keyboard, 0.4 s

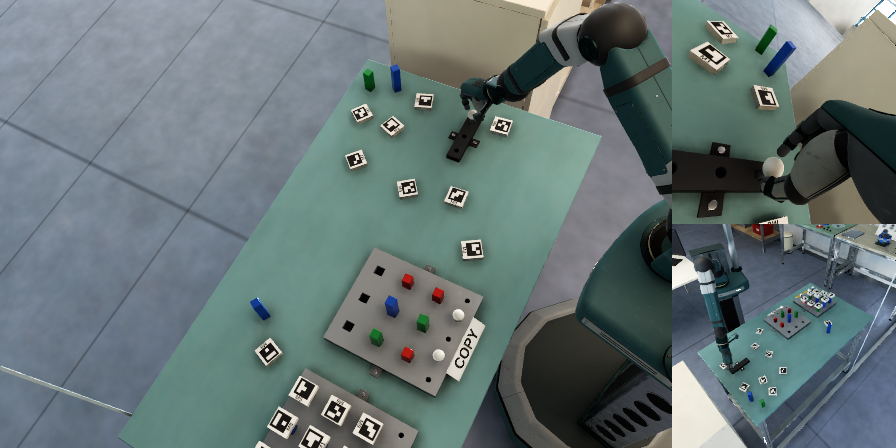R 166 1261 947, 0 100 0, -49 0 87, 18, tips 15 24 125, 15 69 126, 6 44 74. Base. Camera 1322, -13 88 45, 99 15 0

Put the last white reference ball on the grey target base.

> f3 x18 thumb 0 6 0 index 0 -8 0
